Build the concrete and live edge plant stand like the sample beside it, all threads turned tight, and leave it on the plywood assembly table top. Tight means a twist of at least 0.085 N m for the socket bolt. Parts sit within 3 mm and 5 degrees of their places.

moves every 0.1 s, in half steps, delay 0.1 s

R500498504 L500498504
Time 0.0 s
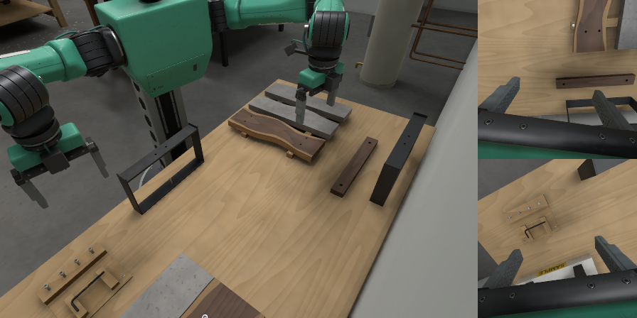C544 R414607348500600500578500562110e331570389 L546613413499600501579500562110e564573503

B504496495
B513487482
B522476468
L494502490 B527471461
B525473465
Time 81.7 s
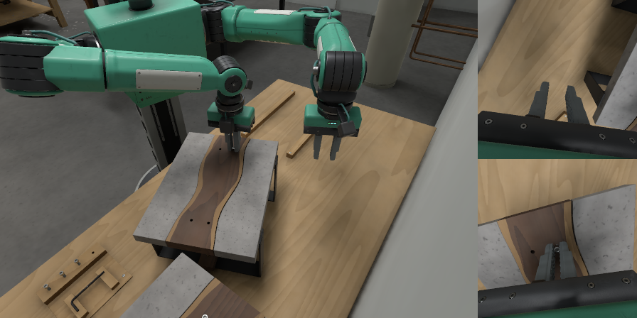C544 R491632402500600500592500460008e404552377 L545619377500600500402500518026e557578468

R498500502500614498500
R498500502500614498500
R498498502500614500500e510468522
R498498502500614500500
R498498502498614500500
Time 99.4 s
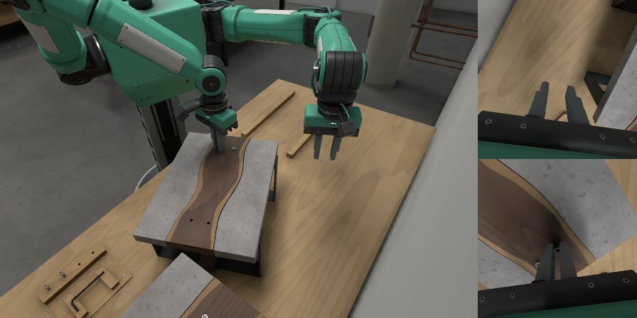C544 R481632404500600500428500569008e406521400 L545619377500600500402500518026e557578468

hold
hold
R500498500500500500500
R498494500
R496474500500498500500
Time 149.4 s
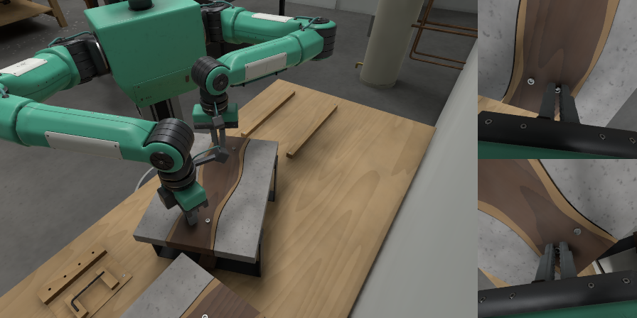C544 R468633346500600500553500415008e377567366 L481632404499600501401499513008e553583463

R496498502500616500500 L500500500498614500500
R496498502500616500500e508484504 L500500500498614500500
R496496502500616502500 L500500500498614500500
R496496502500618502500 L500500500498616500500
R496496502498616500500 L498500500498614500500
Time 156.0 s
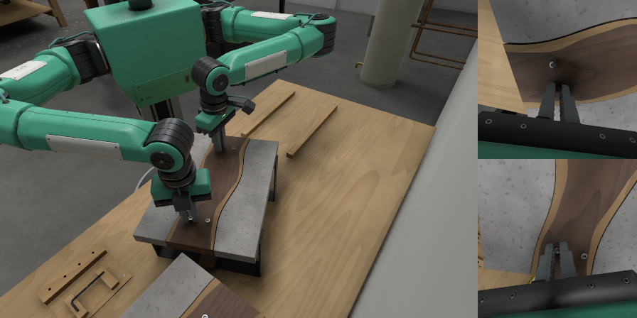C544 R468633346500600500600500503009e377570365 L481632404499600501439500421008e552580463

R496498500498616500500 L500498502500614500500
R496498500498616502500e508482504 L500498502500614500500
R496498500500614500500 L500498502498612500500
R496498500500616500500 L500500502498614500500
R494498500498618502500 L500500502498614500500
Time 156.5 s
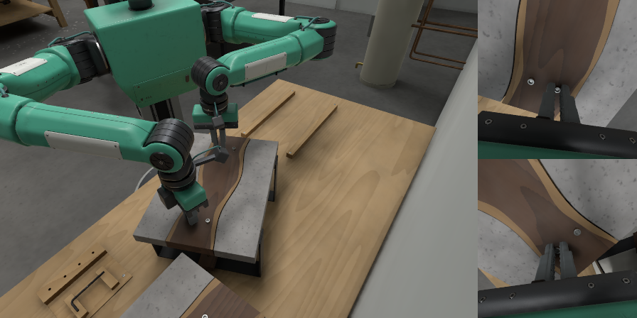C544 R468633346501600500554500416009e377567366 L481632404499600501401499512008e553583463

R494498502500618502500 L498500502500616500500
R494498502500616502500e508480506 L498500502500614500500
R494498502500616502500 L498500502500616500500
R494498502500616502500 L498500502500614500500
R496498504500618500500 L498500502500616500500
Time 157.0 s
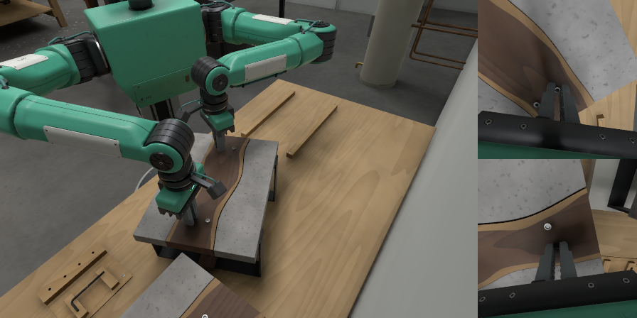C544 R468633346501600500454500411009e378563367 L481632404499600500461499592008e553585462

R496498504500618500500 L498500502500616500500
R496498504500616502500e512480508 L498500502500616500500
R496498504500616502500 L498500502500614502500
R496498504500616500500 L498500502500614502500
R496496504500616500500 L498500502500616500500
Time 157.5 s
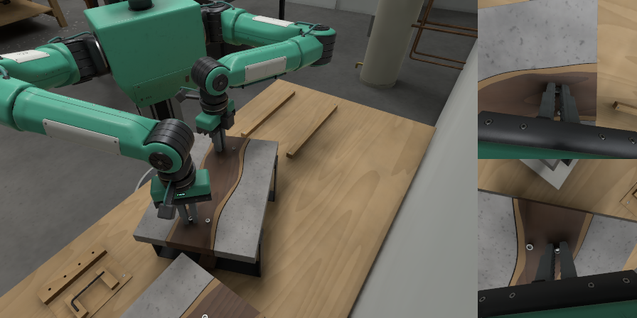C544 R468633345500600499400500496009e379558369 L481632404499600501560500580008e552587462

R498496506500614500500e516480508 L498500502498614500500e500502500
R498496506500616500500 L498500502498614500500
R498496504500616500500 L498500502500614500500
R500496504502616500500e518478512 L498500502500616500500
R500496504500616500500 L498500502500616500500
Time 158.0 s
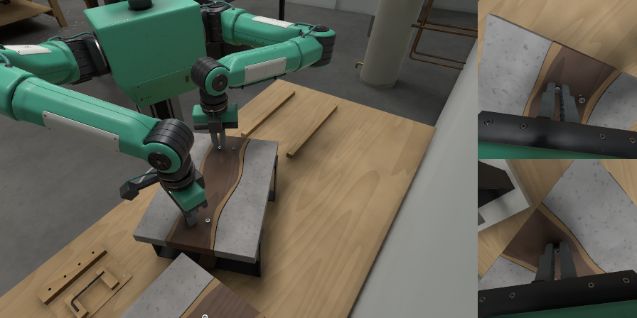C544 R468633346500600500447500585009e381552371 L481632404500600501599501488008e552588462

R500496504500606500510 L500500502498608500510
R500496504500568500500 L498500502500568502500
hold
R500500502500504500500 L500498502500504500500
L500498502
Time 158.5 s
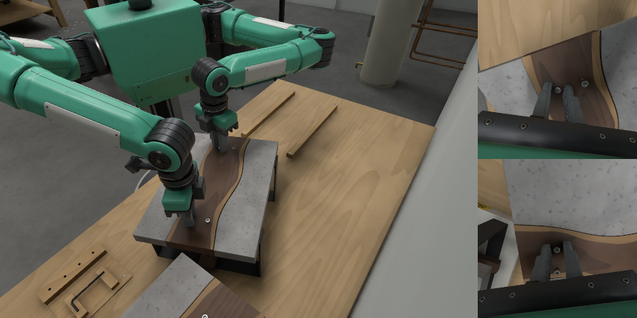C544 R468633346500600500506500600019e383547374 L481632404499600501574501433018e552589462

R498498502
hold
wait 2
R500498502500456500500 L500498502500456500500
R500498502500410500500 L500498502500412500500
R500500502500390500500 L500498502500392500500
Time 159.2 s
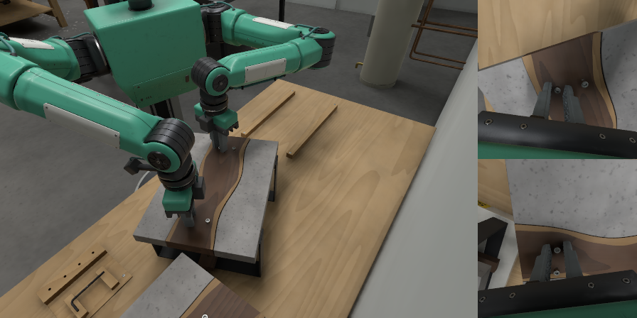C544 R468633346500600500495500600019e383548373 L481632404499600501581501441018e552589462

R498498502500390500500 L498498502500390500500
R500498502500390500500e496522490 L500498502500390500500e500492500
R500498502500390500500 L500498502500392500500
R500498502500392500500 L500498504500392500500
R498498502500392500500 L500500502500392500500
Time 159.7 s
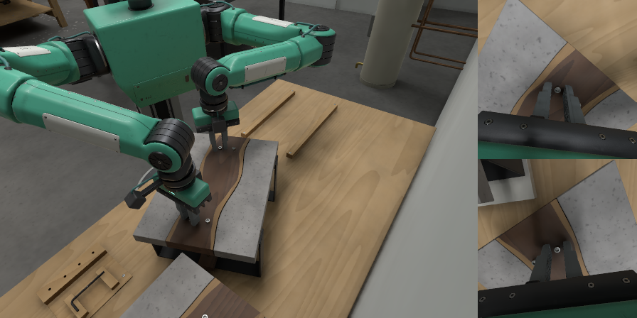C544 R468633346500600500413500549019e380554370 L481632404499600500593500536018e552587462

R498498502500390500500 L500498502500392500500
R500500502500390500500 L500498502500392500500
R500498502500388500500e502520494 L500498502500390500500
R500498502500390500500 L500498502500390500500
R500498502500392500500 L498498502500392500500e502492502
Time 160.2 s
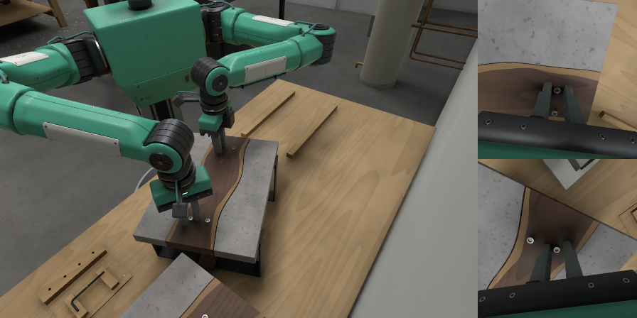C544 R468633346500600500412500453019e378560368 L481632404500600501521499598018e552587462

R498498502500388500500 L498498502500390500500
R498498502500390500500 L500498502500392500500
R500498504500390500500e502514496 L500498502500392500500
R502500502500390500500 L500498502500390500500
R500498502500390500500 L500498502500392500500
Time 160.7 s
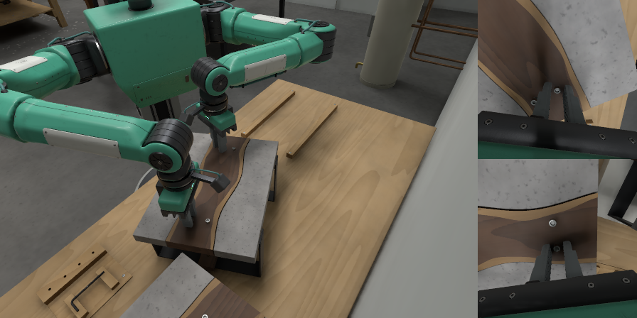C544 R468633346500600500492500400019e377564367 L481632404499600501430499572018e553585462

R498498502500390500500 L500498502500390500500
R498498502500390500500 L500498502500390500500
R500498502500390500500e504510498 L500498502500392500500
R500498502500390502500 L500498504500392500500
R500496502500390502500 L500498504500390500500e498486500
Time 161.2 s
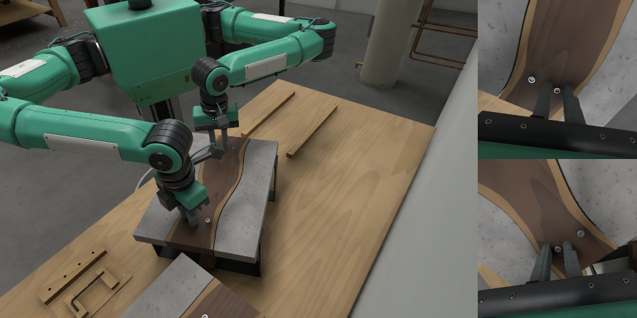C544 R468633346500600500579500439019e376568366 L481632404499600501402499481018e553583463

R500498502500390500500 L500500502500392500500
R500498502500390500500 L500498502500392500500
R500498504500390500500 L500498502500398500500
R500498502500390502500 L500498502500434500500
R500500502500398502500e506506500 L500500502500476500500
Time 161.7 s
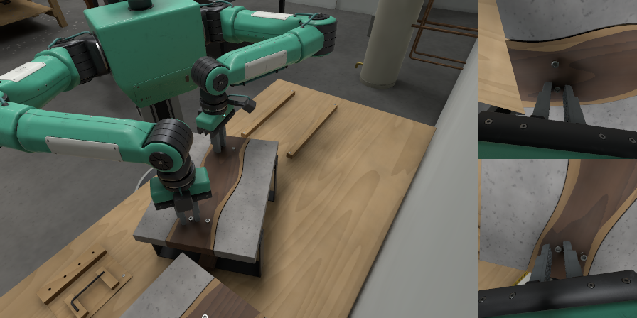C544 R468633346500600500594500535019e376572365 L481632404499600500461500408018e553580463

R500498502500434500500
R500496504500474500500
hold
R500500502500500500481 L500498502500500500482
L500498502
